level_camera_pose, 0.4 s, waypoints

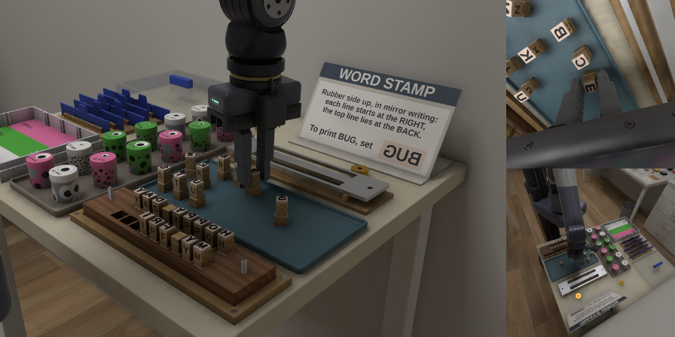R 3 297 639, -1 100 0, 84 1 55, 19. Base. Camera 333, 0 41 91, 100 -1 0
R501574410499600500584501555019 B500500500

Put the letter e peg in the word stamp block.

R501574410499600500584501554009
